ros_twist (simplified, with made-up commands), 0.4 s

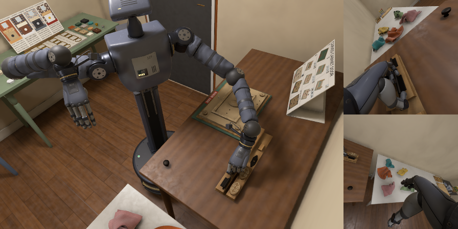R 401 -300 452, 0 0 -100, 100 0 0, 96, tips 15 -12 123, 21 106 124, 4 106 125, -13 107 122, -28 104 102. L 632 212 27, 0 0 -100, -50 86 0, 31, tips 16 -15 109, 16 -79 110, 7 -44 74, -10 -40 66, -21 -39 59. Base. Camera 1104 -182 1052, -66 18 -72, 38 92 -11

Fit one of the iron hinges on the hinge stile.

right_twist: {linear: {x: 0.000, y: 0.000, z: 0.000}, angular: {x: 0.00, y: 0.00, z: 0.00}}
right_gripper: {position: 0.096}
right_thumb: {thumb_x: 0.000, thumb_y: 0.000, thumb_z: 0.000}
right_index: {index_x: 0.000, index_y: 0.000, index_z: 0.000}
right_middle: {middle_x: 0.000, middle_y: 0.000, middle_z: 0.000}
right_ring: {ring_x: 0.000, ring_y: 0.000, ring_z: 0.000}
right_little: {little_x: 0.000, little_y: 0.000, little_z: 0.000}
left_twist: {linear: {x: 0.000, y: -0.001, z: -0.010}, angular: {x: -0.01, y: 0.01, z: 0.00}}
left_gripper: {position: 0.013}
left_thumb: {thumb_x: 0.000, thumb_y: -0.010, thumb_z: -0.001}
left_index: {index_x: 0.001, index_y: 0.009, index_z: -0.001}
left_middle: {middle_x: 0.000, middle_y: 0.000, middle_z: 0.000}
left_ring: {ring_x: 0.000, ring_y: 0.000, ring_z: 0.000}
left_little: {little_x: 0.000, little_y: 0.000, little_z: 0.000}
cmd_vel: {linear: {x: 0.000, y: 0.000}, angular: {z: 0.000}}
